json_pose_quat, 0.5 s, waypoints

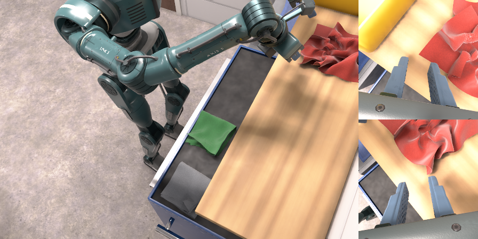R 619 -71 728, 26 47 -84, 88 -48 0, 30. L 614 94 726, 48 22 -85, 42 -91 0, 30. Base. Camera 736 -675 1417, -34 39 -86, 86 49 -12
{"right": {"position": [0.619, -0.071, 0.728], "rotation": [0.142, -0.826, -0.488, -0.242], "gripper": 0.030}, "left": {"position": [0.614, 0.094, 0.726], "rotation": [0.059, -0.939, -0.206, -0.270], "gripper": 0.030}, "base": [0.000, 0.000, 0.000]}

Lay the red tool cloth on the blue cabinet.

{"right": {"position": [0.646, -0.058, 0.696], "rotation": [0.134, -0.839, -0.465, -0.249], "gripper": 0.027}}
